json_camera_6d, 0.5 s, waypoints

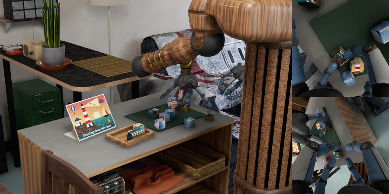R 430 -26 2298, -63 69 36, 57 72 -39, 50, tips 0 -35 178, 35 0 179, 0 35 178, -34 0 178. L 221 40 2377, 0 94 33, -47 29 -83, 34, tips 0 26 163, 145 0 158, 0 -28 163, -146 0 158. Base. Camera 857, 0 -95 -33
{"right": {"position": [0.430, -0.026, 2.298], "rotation": [0.529, 0.046, 0.847, 0.568, 0.723, -0.394], "gripper": 0.050, "thumb": [0.000, -0.035, 0.178], "index": [0.035, 0.000, 0.179], "middle": [0.000, 0.035, 0.178], "ring": [-0.034, 0.000, 0.178]}, "left": {"position": [0.221, 0.040, 2.377], "rotation": [0.883, 0.157, -0.442, -0.469, 0.289, -0.835], "gripper": 0.034, "thumb": [0.000, 0.026, 0.163], "index": [0.145, 0.000, 0.158], "middle": [0.000, -0.028, 0.163], "ring": [-0.146, 0.000, 0.158]}, "base": [0.000, 0.000, 0.000]}

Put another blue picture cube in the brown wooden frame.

{"right": {"position": [0.426, -0.026, 2.298], "rotation": [0.540, 0.065, 0.839, 0.565, 0.712, -0.418], "gripper": 0.049, "thumb": [0.000, -0.035, 0.178], "index": [0.035, 0.000, 0.179], "middle": [0.000, 0.034, 0.179], "ring": [-0.034, 0.000, 0.178]}, "left": {"position": [0.217, 0.029, 2.368], "rotation": [0.891, 0.152, -0.427, -0.454, 0.290, -0.843], "gripper": 0.018, "thumb": [0.000, 0.022, 0.160], "index": [0.131, 0.000, 0.168], "middle": [0.000, -0.021, 0.159], "ring": [-0.133, 0.000, 0.168]}, "base": [0.000, 0.000, 0.000]}
